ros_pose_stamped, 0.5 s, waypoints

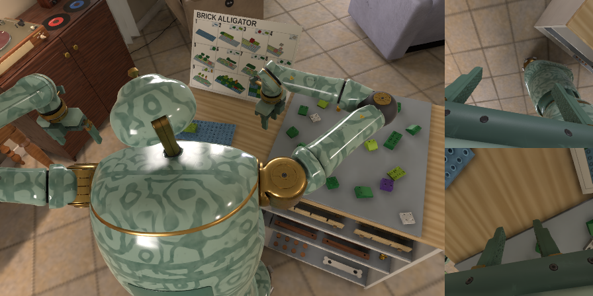R 492 -232 68, 1 1 -100, 79 -61 0, 44. L 335 353 197, 0 0 -100, 0 -100 0, 110. Base. Camera -157 -181 857, 56 11 -82, 5 -99 -11
right_pose: {position: {x: 0.4924, y: -0.2322, z: 0.0676}, orientation: {x: -0.897, y: -0.441, z: -0.010, w: 0.003}}
right_gripper: {position: 0.0443}
left_pose: {position: {x: 0.3349, y: 0.3535, z: 0.1966}, orientation: {x: 1.000, y: 0.000, z: 0.000, w: 0.001}}
left_gripper: {position: 0.1100}
base: {forward: 0.0000, left: 0.0000, turn_left: 0.000}

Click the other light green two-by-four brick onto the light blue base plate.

right_pose: {position: {x: 0.4757, y: -0.4363, z: 0.0660}, orientation: {x: -0.955, y: -0.297, z: -0.004, w: 0.000}}
left_pose: {position: {x: 0.3350, y: 0.3536, z: 0.1964}, orientation: {x: 1.000, y: 0.000, z: 0.000, w: 0.000}}
base: {forward: 0.0001, left: 0.0001, turn_left: 0.000}
